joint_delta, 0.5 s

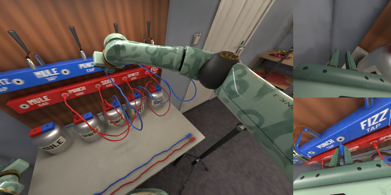R joints 102 -5 -88 71 74 -57 -94, 587 199 391, 61 56 -56, 45 -83 -34, 14. L joints 49 94 -112 122 12 -97 -3, 251 601 104, 48 76 -44, 85 -53 1, 20. Torso joints 374. Base. Camera 136 -1 615, 72 -1 -69, -2 -100 0

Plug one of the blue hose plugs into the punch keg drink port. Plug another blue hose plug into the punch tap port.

R493463507416520524436486 L500499501498500503499500 B500500500
